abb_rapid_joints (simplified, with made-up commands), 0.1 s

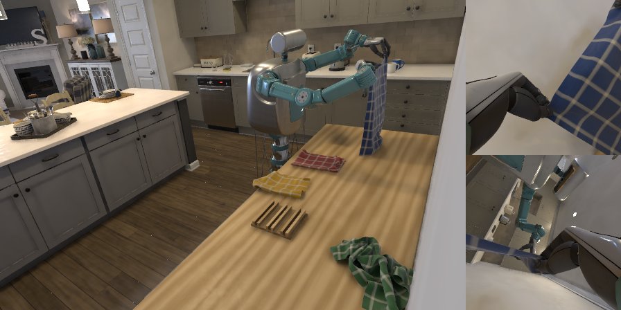R joints 82 21 -21 45 131 -97 -129, 576 -134 1327, 39 92 -11, -84 40 36, 0, tips 14 37 126, 17 49 125, 5 48 126. L joints 107 44 -70 112 46 -74 50, 574 157 1329, 60 1 -80, -77 26 -58, 0, tips 15 -37 125, 20 -48 125, 5 -46 125. Torso joints 354. Base. Camera 883 -1659 1616, -56 71 -43, 81 57 -11
T_ROB_R: MoveAbsJ [82.4,20.7,-21.2,45.1,131.3,-97.2,-129.2], v10, fine, tool0;
T_ROB_R: g_MoveTo 0.0;
T_ROB_R: Set_thumb [13.7,37.0,125.8];
T_ROB_R: Set_index [17.3,48.7,124.8];
T_ROB_R: Set_middle [4.6,48.0,126.0];
T_ROB_L: MoveAbsJ [107.0,44.3,-69.6,112.3,45.7,-74.4,50.5], v10, fine, tool0;
T_ROB_L: g_MoveTo 0.0;
T_ROB_L: Set_thumb [14.8,-37.3,125.0];
T_ROB_L: Set_index [19.8,-48.2,124.9];
T_ROB_L: Set_middle [4.6,-46.0,124.9];
Set_torso [353.7];
Set_base [0.0,0.0,0.0];

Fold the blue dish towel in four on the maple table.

T_ROB_R: MoveAbsJ [74.6,23.8,-21.4,55.7,135.4,-95.5,-128.6], v500, fine, tool0;
T_ROB_R: Set_thumb [17.7,64.4,115.1];
T_ROB_R: Set_index [19.8,34.7,119.1];
T_ROB_R: Set_middle [4.8,39.3,121.8];
T_ROB_L: MoveAbsJ [105.5,46.7,-69.5,117.9,48.3,-76.8,52.0], v300, fine, tool0;
T_ROB_L: g_MoveTo 0.4;
T_ROB_L: Set_thumb [17.1,-61.8,115.1];
T_ROB_L: Set_index [19.3,-35.1,118.5];
T_ROB_L: Set_middle [5.0,-39.0,121.0];
